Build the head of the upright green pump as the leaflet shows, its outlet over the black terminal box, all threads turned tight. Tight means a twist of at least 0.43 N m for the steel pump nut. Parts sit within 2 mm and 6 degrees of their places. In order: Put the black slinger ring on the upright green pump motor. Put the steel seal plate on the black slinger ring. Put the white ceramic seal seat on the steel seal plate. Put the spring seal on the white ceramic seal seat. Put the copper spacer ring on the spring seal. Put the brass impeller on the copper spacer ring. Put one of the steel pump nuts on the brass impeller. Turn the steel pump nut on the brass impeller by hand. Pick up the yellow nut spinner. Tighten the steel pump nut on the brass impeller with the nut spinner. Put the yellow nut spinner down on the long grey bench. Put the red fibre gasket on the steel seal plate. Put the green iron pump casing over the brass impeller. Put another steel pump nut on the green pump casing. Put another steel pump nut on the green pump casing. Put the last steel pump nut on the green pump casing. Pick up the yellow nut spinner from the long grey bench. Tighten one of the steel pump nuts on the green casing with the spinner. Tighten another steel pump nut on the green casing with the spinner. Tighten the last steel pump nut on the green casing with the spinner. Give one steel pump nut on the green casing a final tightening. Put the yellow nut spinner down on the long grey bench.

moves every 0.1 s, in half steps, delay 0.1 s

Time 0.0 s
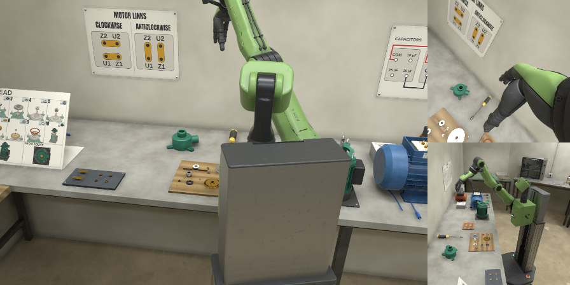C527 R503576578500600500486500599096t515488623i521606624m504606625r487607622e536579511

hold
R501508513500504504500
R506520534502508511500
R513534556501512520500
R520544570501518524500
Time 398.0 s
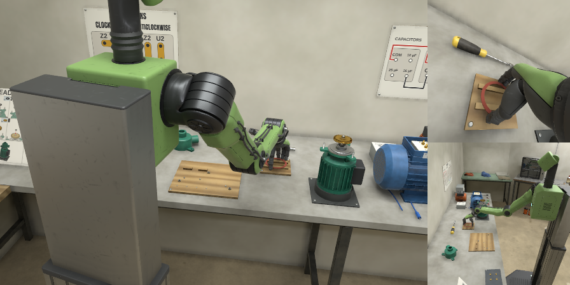C527 R561690571500600500549500587083t516501624i521600626m504598625r488594622e523635481

hold
Rt499506500
R500498500
R500492500
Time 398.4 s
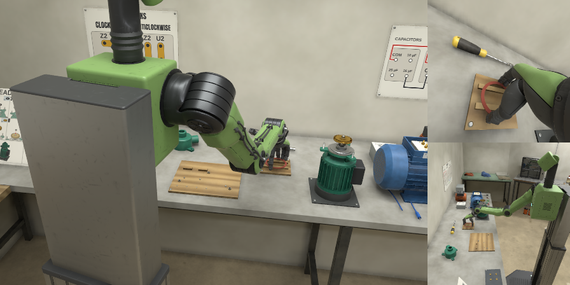C527 R561690571500600500549500587082t516501624i521599626m504597625r488593622e523635481

R500482500
R500472500
R500464500500500500500
R500458500
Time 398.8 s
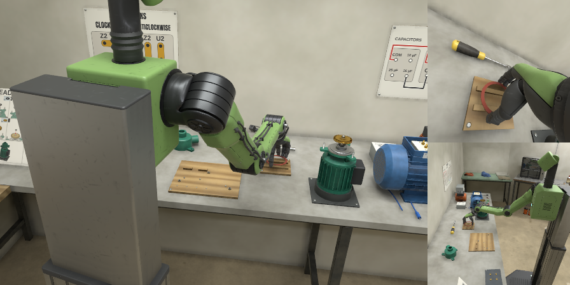C527 R561686571500600500549500587082t515501624i521599626m504597625r488593622e523635481

R500456500
R500472500
R500488500
hold
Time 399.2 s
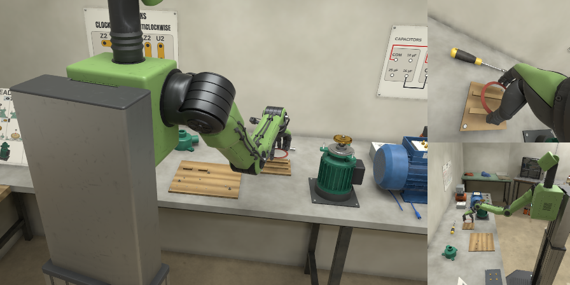C527 R561679571500600500549500587082t515501624i521599626m504597625r488593622e523635481

hold
R513476494500504500500
R528450489500510500500
R545426483500516500500
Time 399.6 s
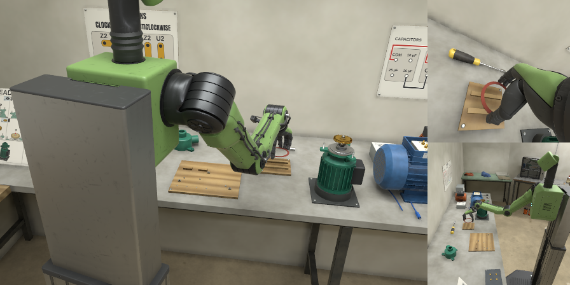C527 R563675570500600500551500586082t515501624i521599626m504597625r488593622e523635481

R555418474500520500500
R562414466500522500500
R563416460497526501500
R565420454497528501500
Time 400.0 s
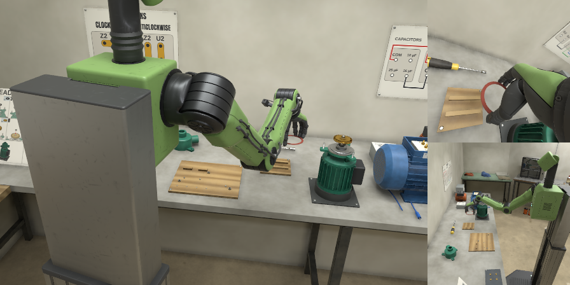C527 R574659564500600500563500578082t515501624i521599626m504597625r488593622e530632480

R568424447498528499500
R568430440498530499500
R566432433500532500500
R565436431500534500500t498506501m501494500
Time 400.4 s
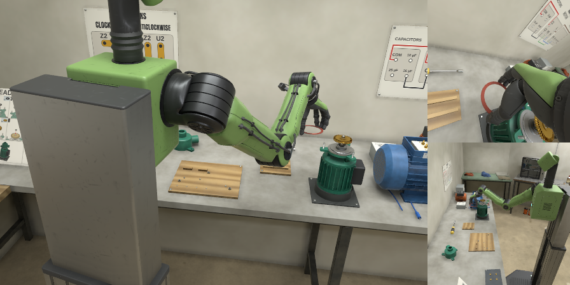C527 R588643553500600499578501562082t515501624i521599626m504597625r488593622e540627478

R564436428500534500500
R561438425500536500500
R557444423500536500500
R549462427500534500500
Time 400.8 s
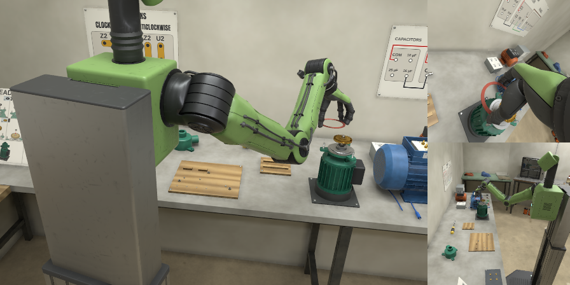C527 R602629536500600500593500537083t514500625i521599626m504597625r488593622e552620471

R539488438501528498500
R521522463501518498500
R508544486t501506500
R501536498
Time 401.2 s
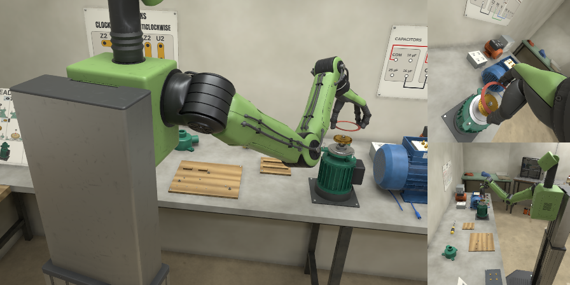C527 R608631528500600501597500524083t514500624i521599626m504597625r488593622e555621465

R500514500
R498500499500500500500
hold
R498502499
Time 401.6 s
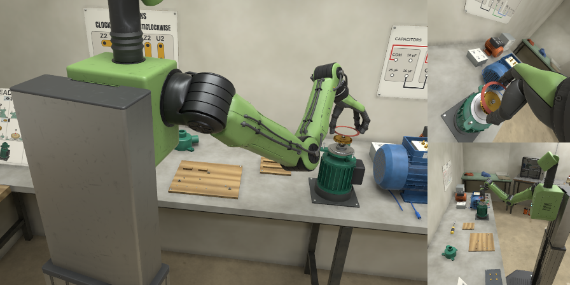C527 R608633528500600500597500524082t515500624i521599626m504597625r488593622e555622464

R494514500499494497500
R489528500497490497500
R489538500497490497500
R496540500499494497500
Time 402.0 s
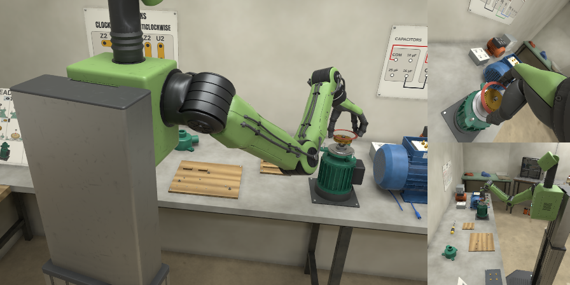C527 R606637528502600499596498528082t515500624i521599626m504597625r488593622e554624463

R500538500
R500534500
R499528502
R497520501500498500500
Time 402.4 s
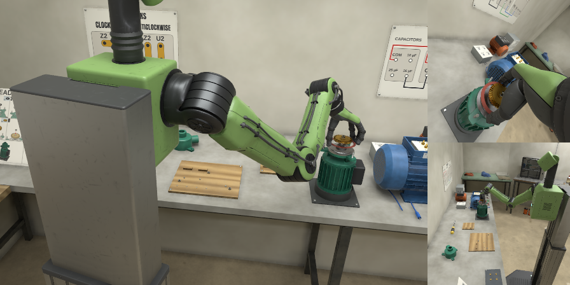C527 R606645528503600499596498530082t515500624i521599626m504597625r488593622e552628460

R497510501
R500504500
R500500500
hold
hold
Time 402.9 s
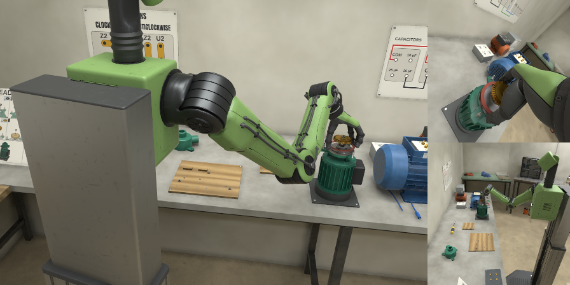C527 R606647528503600499595498530082t515500624i521599626m504597625r488593622e552629460

R500502500
R499506502
R499508502
R499508502
R500506500
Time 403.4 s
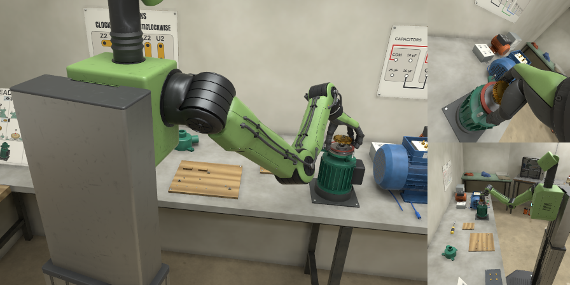C527 R606648528503600499595498530082t515500624i521599626m504597625r488593622e552629459

R500506500
R500504500
R500504500
hold
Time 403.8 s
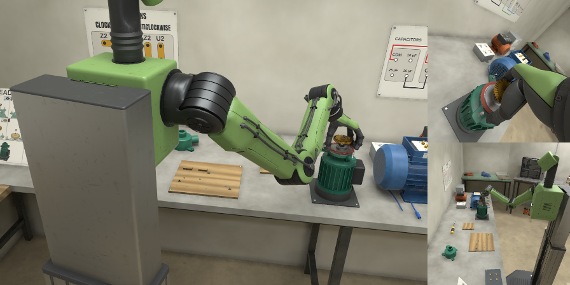C527 R606649528503600499595498530082t515500624i521599626m504597625r488593622e551630459

R500502500t501506501m499494500
hold
R500502500
hold
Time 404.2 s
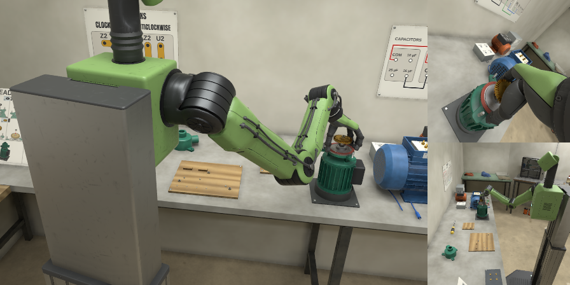C527 R606649528503600499595498530082t516500624i521599626m503597625r488593622e551630459

hold
hold
hold
hold
Rt499506500m501494500
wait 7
Rt498506501m501495501
Rt499503500m500498500
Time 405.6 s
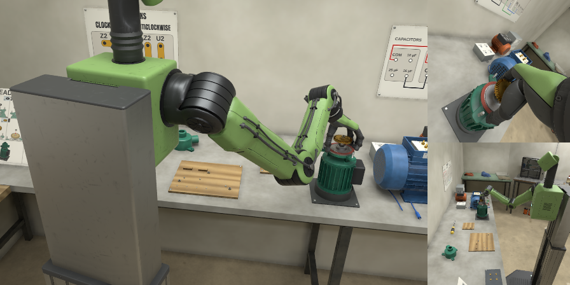C527 R606650528503600499595498530082t516500624i521599626m504596625r488593622e551630459

Rt501500500m499500500
Rt501498500i500502500m500501500r500502500
Rt500497500m500503500r500504500
Rt500496500m500504500r500505500
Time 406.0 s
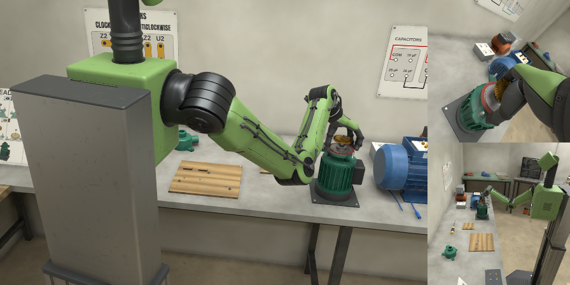C527 R606650528503600499595498530085t516499624i521599626m503598625r488593622e551630459

Rt500491500i500503499m500505500r500509500
Rt500493500i500505499r500507500
Ri500506498
Ri500503499
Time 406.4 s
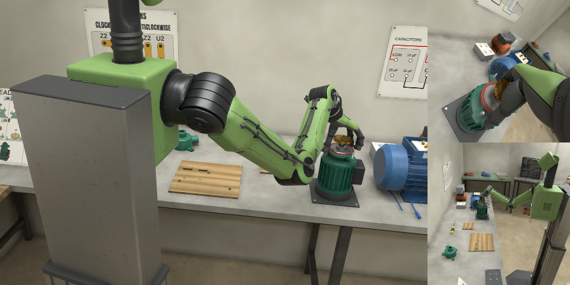C527 R606650528503600499595498530096t516490624i521600626m504603625r488603622e551630459

Rt500501500
hold
hold
R498496499
R498476499
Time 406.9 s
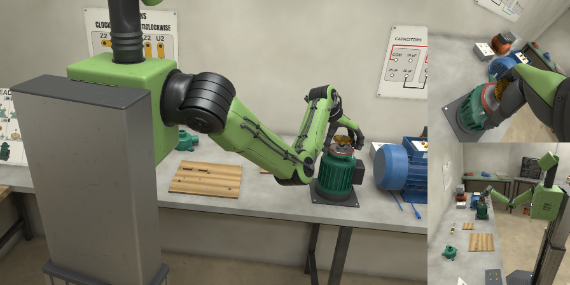C527 R606650528503600499595498530096t516491624i521603625m504603625r488604622e551630459

R500452500500502500500
R502428501
R502418494501502498500
R513434466497504490500
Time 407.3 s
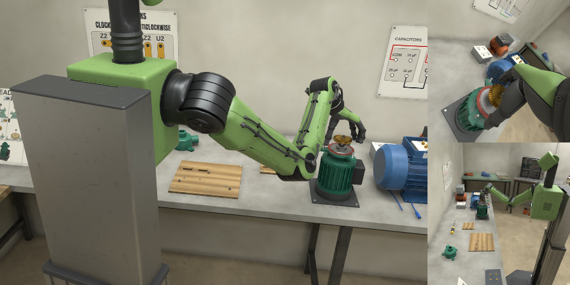C527 R606639528503600499596497529096t516491624i521603625m504603625r488604622e554625462

R526462437494506483500
R532484416491504477500
R527490412491502473500
R518488419489500472500
